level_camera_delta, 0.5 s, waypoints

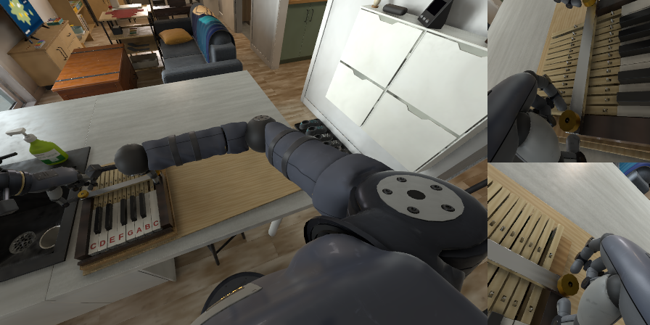R -293 513 352, 0 100 1, -30 0 95, 21, tips 17 21 107, 17 71 108, 7 44 66, -10 42 58, -22 41 53. L -500 512 269, 0 100 -1, -57 -1 -82, 20, tips 17 -23 107, 17 -71 107, 7 -44 66, -10 -42 58, -22 -41 53. Base. Camera 1497, 0 79 62, 100 0 0

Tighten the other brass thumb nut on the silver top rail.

R499500501500407500499t500500499i500500500m500500507r500499505l500499505 L501500498501406501501t500500500i500500500m500501508r500502506l500501505 B500500500
